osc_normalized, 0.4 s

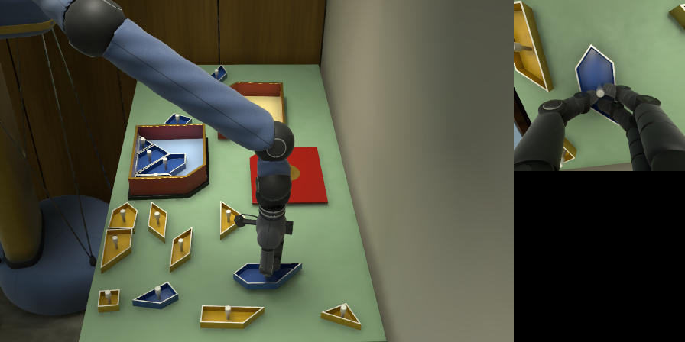R 628 -931 854, 0 1 -100, 39 92 1, 3, tips 0 -14 177, 15 15 179, -15 9 177. Base. Camera 350 -1903 1955, 19 76 -62, 97 -23 2

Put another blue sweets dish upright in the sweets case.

[-0.006, -0.003, 0.389, 0.000, 0.000, 0.000, 1.00, 0.000, 0.000, 0.000, 0.000, 0.000, 0.000, 0.000, 0.000, 0.000, 0.000, 0.000, 0.000]
